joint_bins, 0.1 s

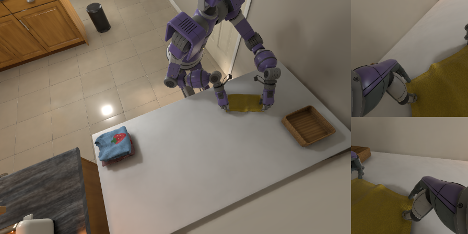R joints 3 13 -26 130 -29 -79 86, 363 -130 822, 30 27 -91, 64 -77 -1, 22, tips 15 21 125, 15 73 125, 6 43 75, -10 40 66. L joints 61 19 -52 82 45 -59 -8, 533 -4 824, 0 1 -100, -63 77 1, 21, tips 15 -21 124, 15 -72 126, 6 -43 74, -10 -40 66. Torso joints 468. Base. Camera 565 -756 1833, -37 30 -88, 75 66 -9

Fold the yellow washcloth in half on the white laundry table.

127 128 129 127 129 130 129 57 128 128 128 128 128 128 128 128 128 128 128 128 128 127 128 126 127 128 128 57 128 128 128 128 128 128 128 128 128 128 128 128 128 128 128 128
